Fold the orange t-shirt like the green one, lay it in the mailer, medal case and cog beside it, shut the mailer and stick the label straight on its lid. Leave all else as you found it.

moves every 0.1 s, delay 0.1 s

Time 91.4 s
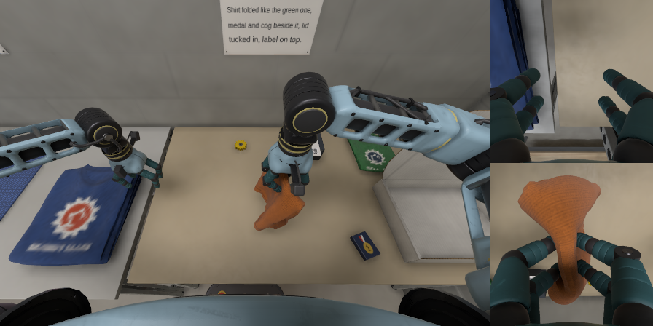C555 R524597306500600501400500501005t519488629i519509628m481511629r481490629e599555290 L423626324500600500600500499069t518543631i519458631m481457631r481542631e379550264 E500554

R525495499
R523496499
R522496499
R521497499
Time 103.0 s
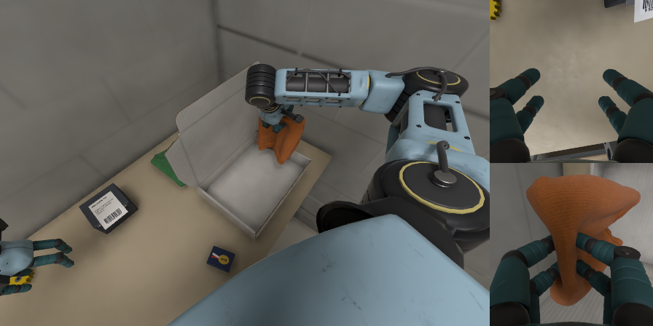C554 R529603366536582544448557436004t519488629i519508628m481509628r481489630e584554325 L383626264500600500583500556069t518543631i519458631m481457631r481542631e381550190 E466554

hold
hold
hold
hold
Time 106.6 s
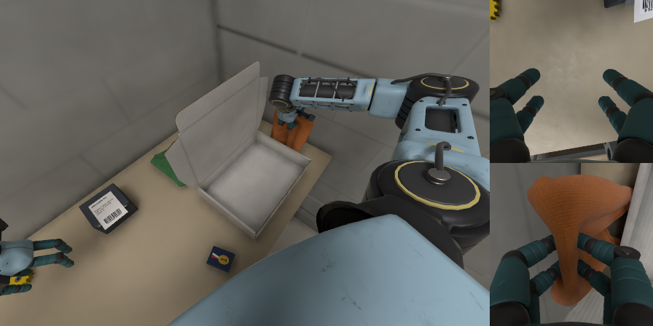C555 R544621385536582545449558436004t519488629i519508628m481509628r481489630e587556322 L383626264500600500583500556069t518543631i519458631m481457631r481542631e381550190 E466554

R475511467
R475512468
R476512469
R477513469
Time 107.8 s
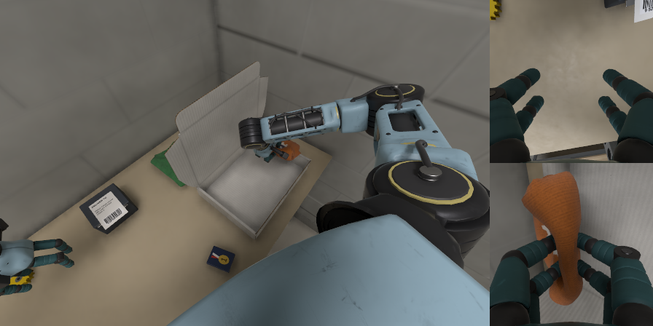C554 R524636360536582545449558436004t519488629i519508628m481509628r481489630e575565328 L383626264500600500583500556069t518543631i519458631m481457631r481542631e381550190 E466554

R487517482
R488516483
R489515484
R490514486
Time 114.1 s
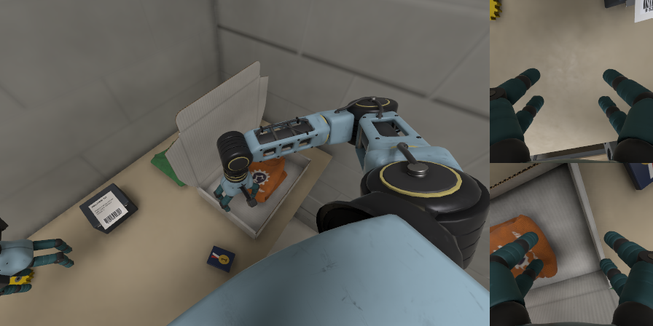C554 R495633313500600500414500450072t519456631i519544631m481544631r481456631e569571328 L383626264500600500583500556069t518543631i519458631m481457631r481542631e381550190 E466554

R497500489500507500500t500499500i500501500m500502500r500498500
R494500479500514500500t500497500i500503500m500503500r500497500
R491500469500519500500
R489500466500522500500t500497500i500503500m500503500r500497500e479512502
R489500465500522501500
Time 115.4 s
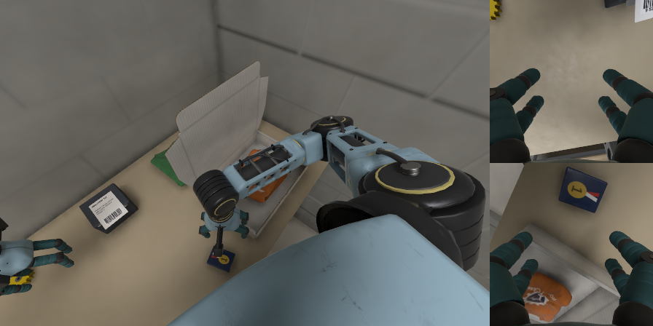C554 R486635288500600501400500506086t519449631i519551631m481551631r481449631e551585326 L383626264500600500583500556069t518543631i519458631m481457631r481542631e381550190 E466554

R494517478500515501500t500498500i500502500m500502500r500498500
R495521479500513500500t500499500
R495522481500512500500t500499500i500502500m500502500r500498500
R496522483500510500500
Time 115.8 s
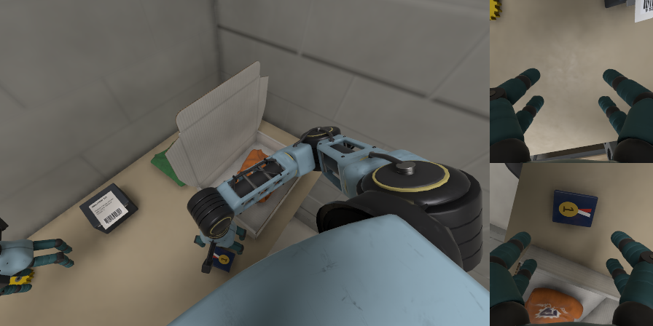C554 R484640281500600500402500522089t519447631i519552631m481553631r481447631e547591322 L383626264500600500583500556069t518543631i519458631m481457631r481542631e381550191 E466554

R496522485500510501500t500499500
R497520486500509501500
R498519487500508501500
R499513490
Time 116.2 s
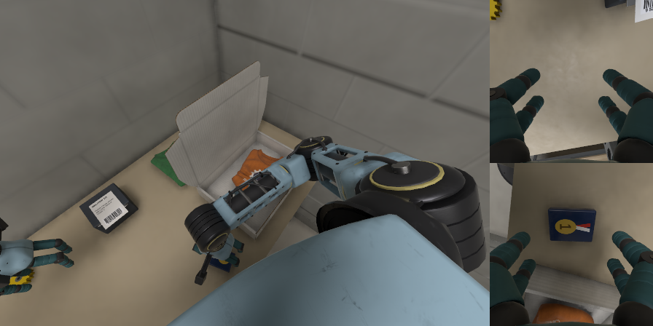C554 R482647276500600500405500532091t519446631i519553631m481553631r481447631e545595319 L383626264500600500583500556069t518543631i519458631m481457631r481542631e381550191 E466554

hold
hold
hold
R501500500
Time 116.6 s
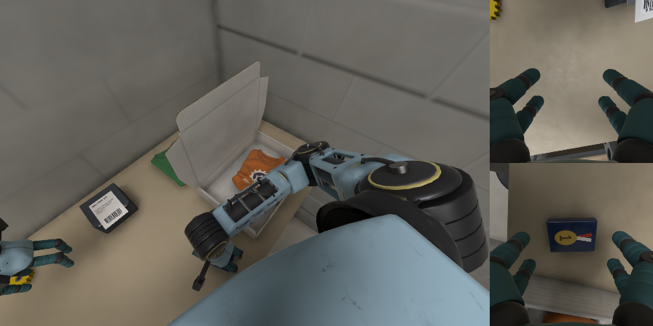C554 R482650274500600500406500535091t519446631i519553631m481553631r481447631e545596318 L383626264500600500583500556069t518543631i519458631m481457631r481542631e381550191 E466554

hold
R501499501
R502493503500498500500
R504486507500496500500t500501500i500499500r500501500
R505480510500493500500t500505501i500494501m500494501r500506501
R506477512500492500500t500501500i500500499m500501500r500500499
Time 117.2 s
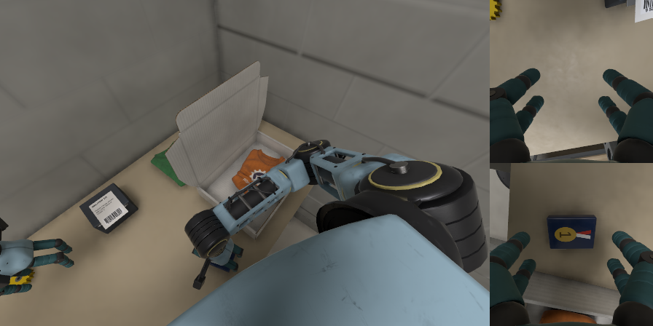C554 R483647276500600500405500532088t519448631i519552631m481553631r481448631e546595319 L383626264500600500583500556069t518543631i519458631m481457631r481542631e381550191 E466554

R506474514500490500500t500504501i500495501m500494501r500505501
R507473515500489500500t500500499i500500499m500500499r500500499
R507474517500488500500t500503500i500495500m500496500r500505500e507480515
R508478519500487500500t500500499i500500499m500500499r500500499
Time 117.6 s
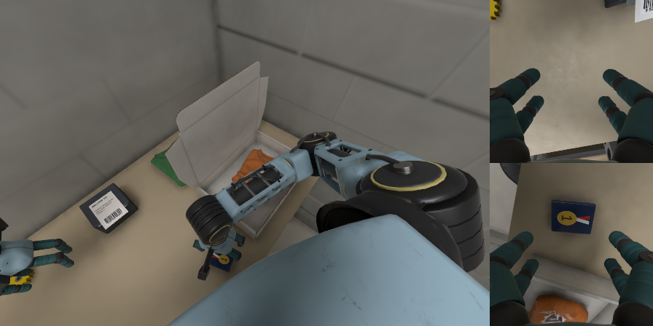C554 R484639280499600500402499521083t519450631i519549631m481550632r481451631e548590323 L383626264500600500583500556069t518543631i519458631m481457631r481542631e381550191 E466554

R509483522500485499500
R510489524500483499500t500501500i500499500r500501500
R510492527500481499500t500501500i500500501m500499500r500500501
R511494529500480500500i500498500r500502500
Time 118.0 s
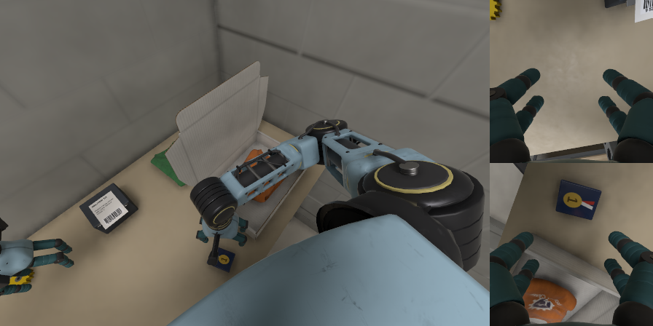C554 R487634288500600500400500504081t519451631i519548631m481550631r481452631e552584327 L383626264500600500583500556069t518543631i519458631m481457631r481542631e381550190 E466554

R511495530500479500500t500505500i500493500m500493500r500507500
R511496529500480500500t500501500i500501500m500499500r500499500
R509497522500485500500i500501500r500499500
R506499513500491500500m500502500
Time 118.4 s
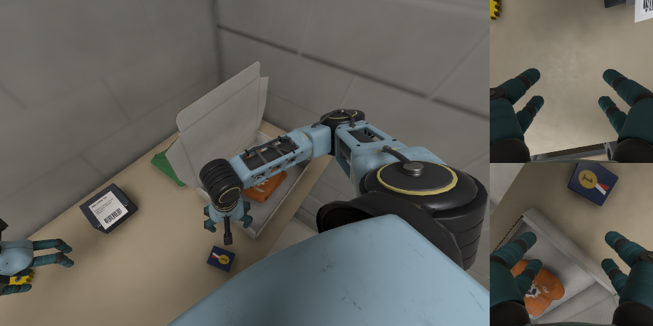C554 R490633296500600500401500483077t519453631i519547631m481547631r481453631e559578328 L383626264500600500583500556069t518543631i519458631m481457631r481542631e381550190 E466554

R503499506
hold
hold
hold
R504499510501493500500t500501500i500499500m500499500r500501500
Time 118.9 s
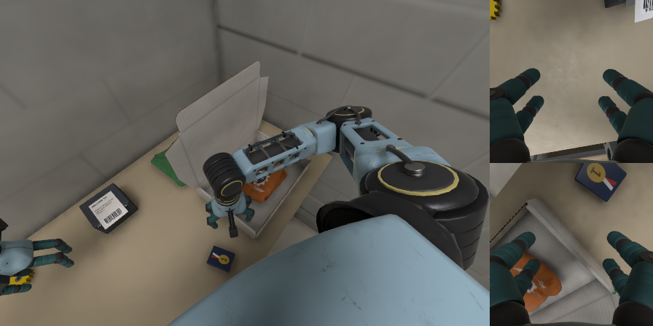C554 R490633298500600500402500480079t519453631i519548631m481548631r481452631e560577329 L383626264500600500583500556069t518543631i519458631m481457631r481542631e381550190 E466554

R508499520501486500500t500505500i500493500m500493500r500507500
R511498529500480500500t500501500i500499500m500499500r500501500
R513498532500478500500t500505500i500494500m500494500r500506500
R514498534500478500500t499500500i500501500m500501500r500499500
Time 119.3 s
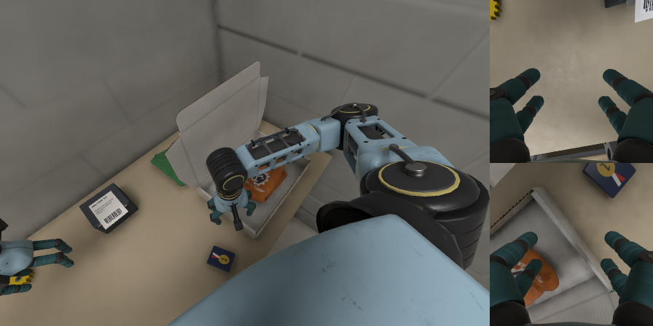C554 R492633304500600500406500466073t519455631i519544631m481544631r481456631e565574329 L383626264500600500583500556069t518543631i519458631m481457631r481542631e381550190 E466554

R514499534500478500500t500501500i500499500m500499500r500501500
R514500533500480500500
R514501531500481500500
R514505530501483500500
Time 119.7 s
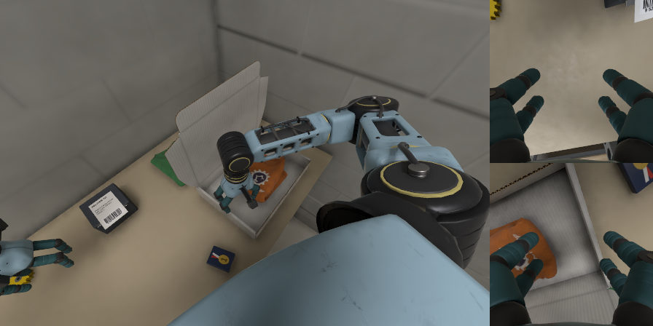C554 R496632314500600499416500446071t519456631i519544631m481544631r481456631e572569328 L383626264500600500583500556069t518543631i519458631m481457631r481542631e381550190 E466554

R514510529501484500500t500501500m500499500
R513514527501486500500t500505500i500494500m500494500r500506500
R513517525500487500500t500501500i500500499m500499500r500500499
R512518523500489500500i500499500r500501500
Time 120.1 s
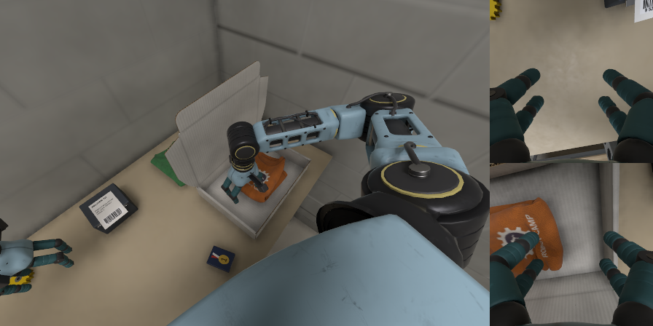C554 R500635323500600500426500432067t519459631i519542631m481541631r481458631e576568327 L383626264500600500583500556069t518543631i519458631m481457631r481542631e381550190 E466554

R511519521501490500500t500499500
R510518519501491500500m500501500
R510516517501492500500
R508511512500494500500
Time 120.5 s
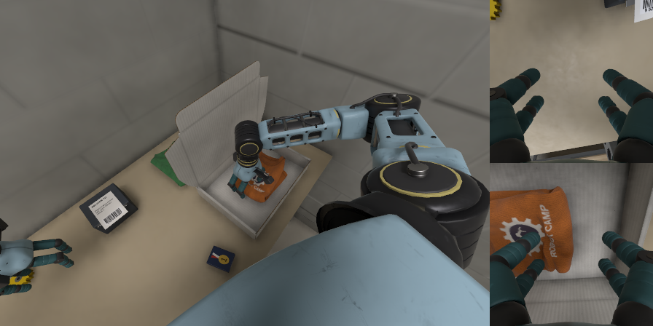C554 R503641330500600500434500425068t519458631i519542631m481542631r481458631e578568326 L383626264500600500583500556069t518543631i519458631m481457631r481542631e381550190 E466554

hold
hold
hold
hold
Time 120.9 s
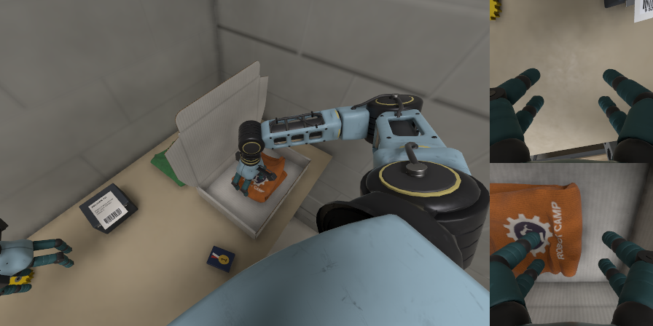C554 R505643332500600500437500422068t519458631i519542631m481542631r481458631e578568325 L383626264500600500583500556069t518543631i519458631m481457631r481542631e381550190 E466554

hold
R501502500501499500500
R502505502500498500500
R503508503500496500500
R504511504500494500500
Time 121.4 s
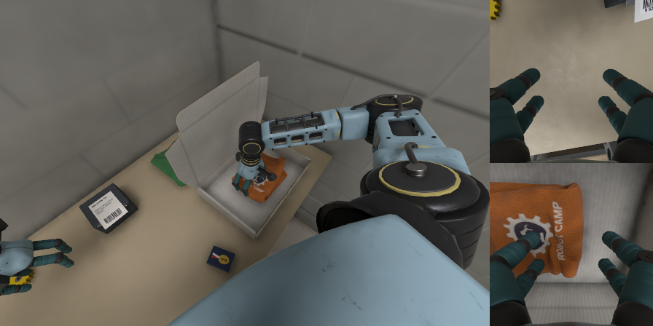C554 R505645333500600500439500421068t519458631i519542631m481542631r481458631e578568325 L383626264500600500583500556069t518543631i519458631m481457631r481542631e381550190 E466554

R504515505500492500500
R504518505500491500500
R503521504501492500500
R503522502501492501500
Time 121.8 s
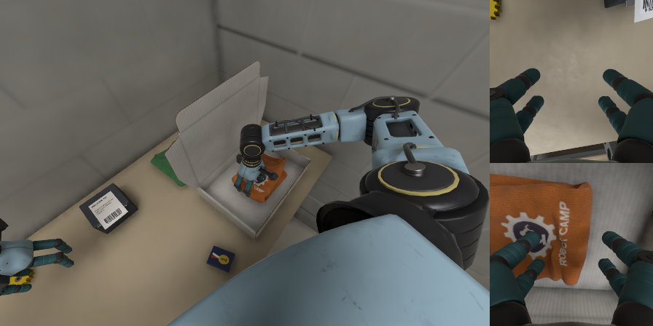C554 R506650334500600500446500416068t519458631i519542631m481542631r481458631e577570325 L383626264500600500583500556069t518543631i519458631m481457631r481542631e381550190 E466554

R502522501501494500500
R502520500500495500500
R501517500500497500500
R501513500
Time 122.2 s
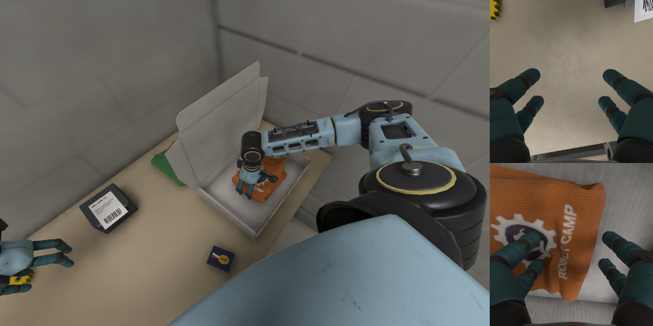C554 R506656335500600500451500413068t519458631i519542631m481542631r481458631e576572325 L383626264500600500583500556069t518543631i519458631m481457631r481542631e381550190 E466554

R501508500
hold
R501502499
hold
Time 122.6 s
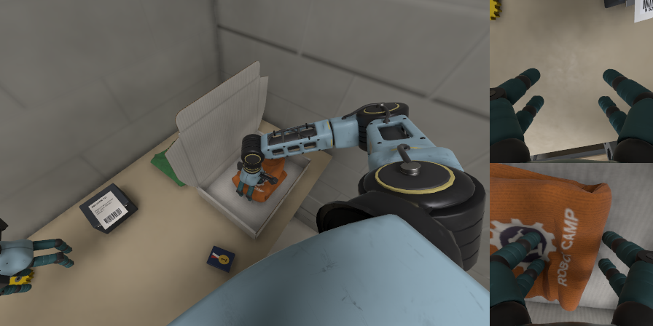C554 R506658335500600500451500413068t519458631i519542631m481542631r481458631e576573325 L383626264500600500583500556069t518543631i519458631m481457631r481542631e381550190 E466554

hold
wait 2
Rt500507500i500490500m500490500r500510500
Rt500514499i500479498m500479498r500521498
Rt500519497i500472495m500472495r500528495
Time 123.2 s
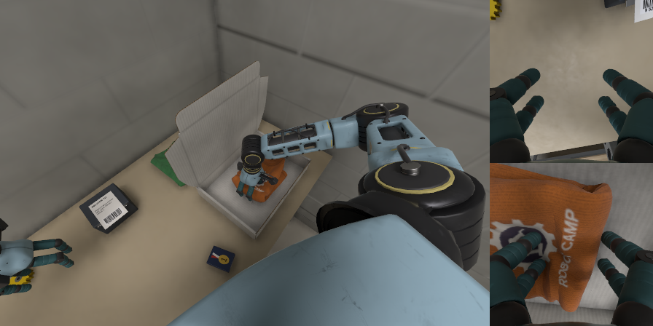C554 R506659335500600500451500413055t519464631i519535631m481535631r481465631e576573325 L383626264500600500583500556069t518543631i519458631m481457631r481542631e381550190 E466554

Rt500517497i500477495m500477495r500523495
Rt500512498i500487497m500487497r500514497
R500499499t500506500i500495500m500496500r500505500
Rt500500501i500503501m500503501r500497501
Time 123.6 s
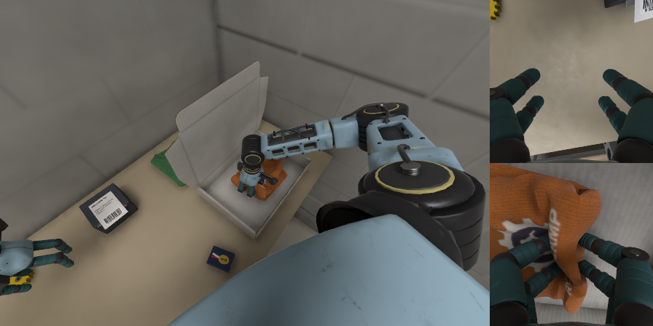C554 R506659335500600500451500413017t519481628i519514627m481514627r481485628e576573325 L383626264500600500583500556069t518543631i519458631m481457631r481542631e381550190 E466554

Rt500492502i500512503m500512503r500488503
R500500499t500487502i500518503m500517503r500483503
Rm500515503e498497502
Rt500493501m500510501r500490501
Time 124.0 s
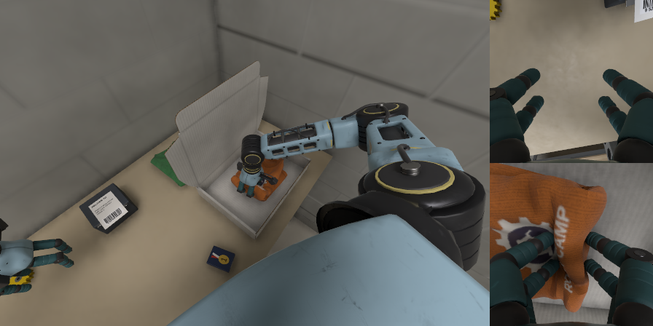C554 R506659335500600500451500413041t519470631i519528631m481528631r481472631e576573325 L383626264500600500583500556069t518543631i519458631m481457631r481542631e381550190 E466554

Rt500496500
Rt500497500
R501500499500499500500r500497500
Ri500501500
Rt500503500i500495500m500495500r500505500
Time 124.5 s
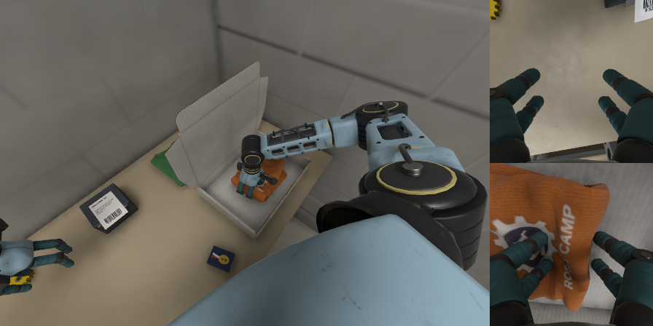C554 R506659335500600500452500413049t519466631i519532631m481533631r481468631e575572325 L383626264500600500583500556069t518543631i519458631m481457631r481542631e381550190 E466554

Rt500511498i500484497m500484497r500516497
Rt500517496i500474493m500474493r500527493
Rt500518496i500475492m500474492r500526492
Ri500483495m500483495r500518495
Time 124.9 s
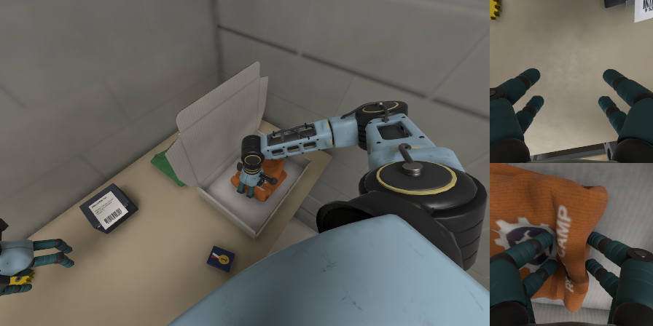C554 R506659335500600500452500412020t519479628i519515628m481516628r481484628e575572325 L383626264500600500583500556069t518543631i519458631m481457631r481542631e381550190 E466554

R500499499t500506501i500495500m500495500r500506500
Rt500502501i500500502m500498501r500503500
Rt500498502i500506503m500503502r500497502
R500500499t500493502i500512504m500510503r500490503
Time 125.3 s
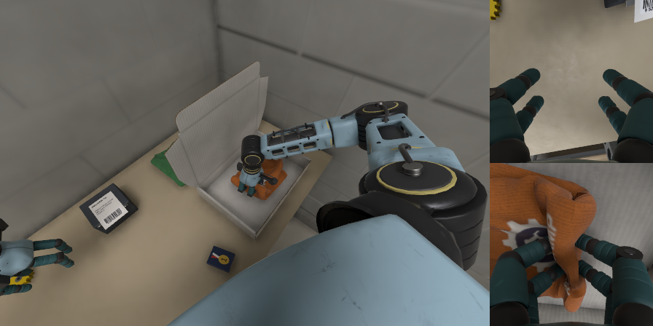C554 R506659335500600500452500412008t519485629i519510627m481512628r481489628e575572325 L383626264500600500583500556069t518543631i519458631m481457631r481542631e381550190 E466554

Rt500492502i500513503m500511503r500488503
Ri500511502m500511502r500490502
Ri500506501m500506501
Rm500502501
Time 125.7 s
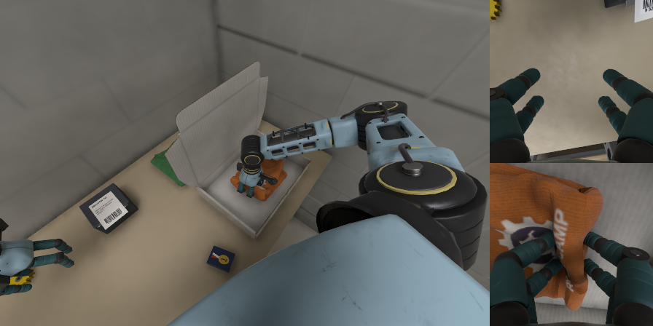C554 R506659335500600500452500412028t519478631i519522631m481522631r481478631e575572325 L383626264500600500583500556069t518543631i519458631m481457631r481542631e381550190 E466554

Rt500498500
Rt500502499i500495499m500495499r500504499
Rt500509498i500485496m500486496r500514496
Rt500516495i500477491m500477491r500523491
Rt500516495i500477491m500477491r500523491
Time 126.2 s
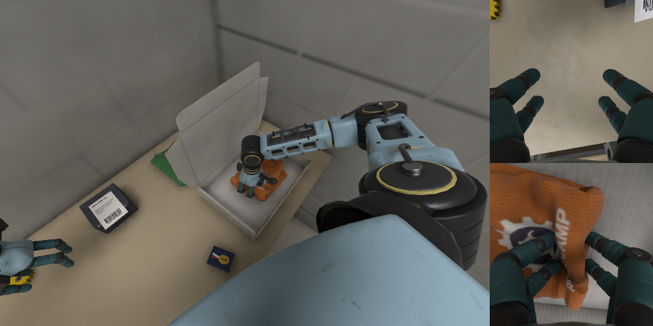C554 R506659335500600500452500412018t519482630i519516629m481516630r481483629e575572325 L383626264500600500583500556069t518543631i519458631m481457631r481542631e381550190 E466554

Rt500516494i500479490m500478490r500522490
R500499498t500511497i500485494m500484493r500517493
Rt500515494i500479489m500478488r500523488
Rm500478488r500523488
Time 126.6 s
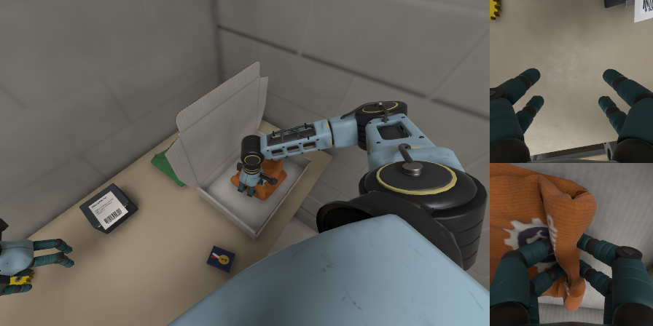C554 R506659335500600500452500412004t519488628i519509628m481510628r481490628e575572325 L383626264500600500583500556069t518543631i519458631m481457631r481542631e381550190 E466554

Rt500514494i500480490m500479489r500522489
Rt500518491i500475485m500474484r500527484
Rt500519491i500473484m500472483r500528483
Rt500519490i500473483m500471482r500529482
hold
Rt500520490
R501499499
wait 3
R500496499502501499500
R499491498503502498500
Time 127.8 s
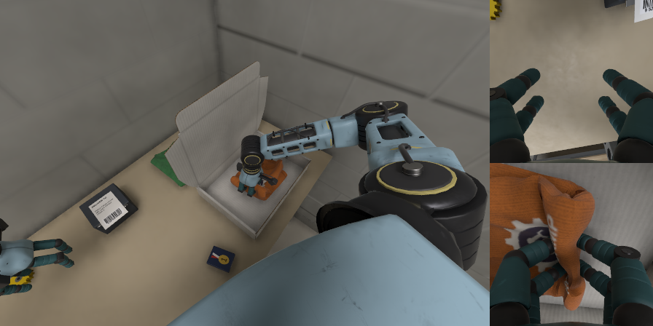C554 R506659334500600500452500412003t519489629i519508628m481510628r481491629e575572325 L383626264500600500583500556069t518543631i519458631m481457631r481542631e381550190 E466554

R499487497505503497500
R498484496506504496500
R498483496508505495500
R497483495509506494500
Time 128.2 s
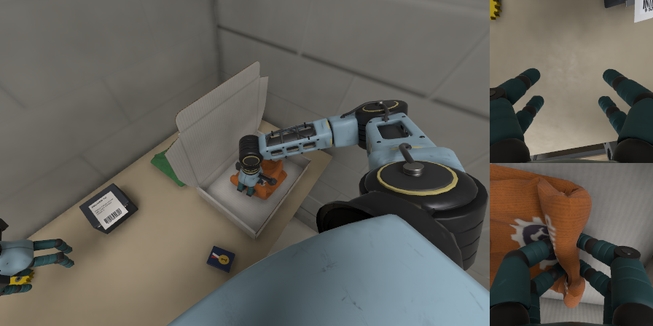C554 R505655334503600505449506414003t519489629i519508628m481510628r481490629e574572326 L383626264500600500583500556069t518543631i519458631m481457631r481542631e381550190 E466554

R497486494511506493500
R496489492512507492500i500472482r500530481
R495493491513508491500
R494495490514508491500t500520489
